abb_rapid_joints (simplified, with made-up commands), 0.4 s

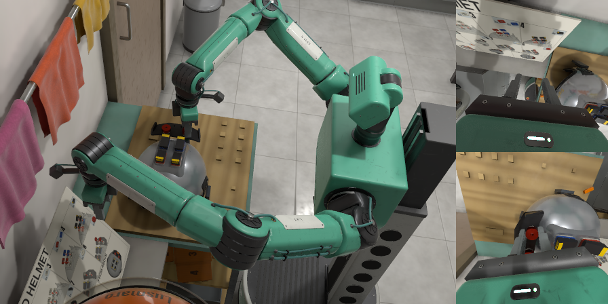R joints 122 21 -109 94 -60 83 46, 564 -47 253, -2 0 -100, -34 94 0, 26. L joints 126 33 -124 65 -58 92 26, 704 316 312, 0 0 -100, 4 -100 0, 45. Torso joints 505. Base. Camera 388 966 1350, 3 -66 -75, -98 -15 10
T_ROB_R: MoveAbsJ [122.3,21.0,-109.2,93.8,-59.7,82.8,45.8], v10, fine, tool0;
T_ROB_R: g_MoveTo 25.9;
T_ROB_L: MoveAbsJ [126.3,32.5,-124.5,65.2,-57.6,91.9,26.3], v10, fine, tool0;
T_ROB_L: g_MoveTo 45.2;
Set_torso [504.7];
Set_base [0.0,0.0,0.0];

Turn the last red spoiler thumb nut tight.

T_ROB_R: MoveAbsJ [128.3,18.7,-117.1,94.1,-53.8,77.1,93.3], v80, fine, tool0;
T_ROB_R: g_MoveTo 19.9;
T_ROB_L: MoveAbsJ [126.4,32.4,-124.4,65.0,-57.5,92.1,26.2], v10, fine, tool0;
Set_torso [503.0];
Set_base [0.1,-0.1,0.0];
